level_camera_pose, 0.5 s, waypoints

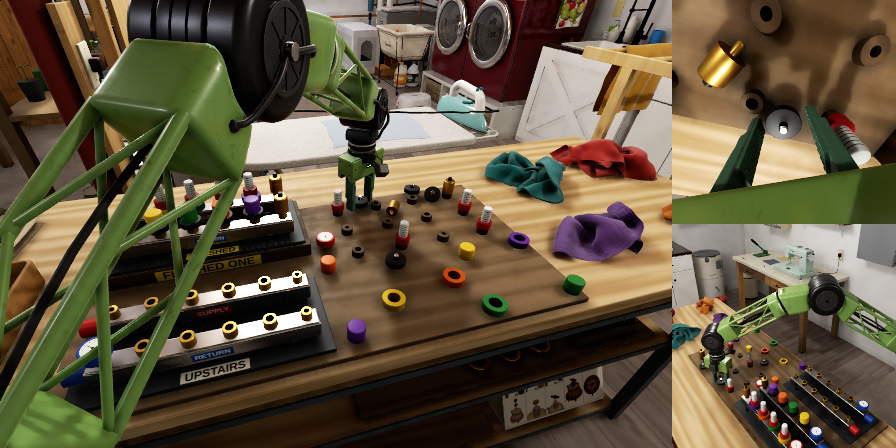R 57 481 753, 0 100 0, -70 0 -71, 54. Base. Camera 1367, 0 59 81, 100 0 0
R514620438500600500430500429054 B500500500

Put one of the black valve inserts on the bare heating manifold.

R514620438500600500430500429030
